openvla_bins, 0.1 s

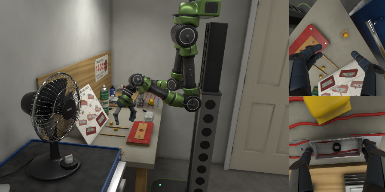R -29 53 2108, -4 95 30, -13 29 -95, 126, tips 0 -74 146, 12 72 147, -12 72 147. L -110 137 1288, -4 96 29, -79 15 -59, 74, tips 0 46 146, 12 -45 147, -12 -45 147. Base. Camera 700, 4 -95 -30

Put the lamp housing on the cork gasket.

128 128 128 128 128 128 243 128 129 128 128 128 128 128 128 128 128 128 128 128 128 128 151 128 128 128 128 128 128 128 128 128 128 128 128
